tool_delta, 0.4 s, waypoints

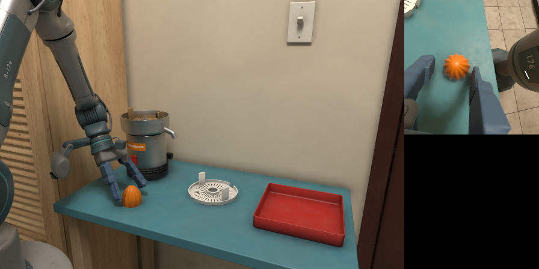R -233 407 768, 35 87 -34, -71 1 -71, 71. Camera 439, 0 28 96, 100 0 0

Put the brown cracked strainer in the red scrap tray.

R533481410504493515497
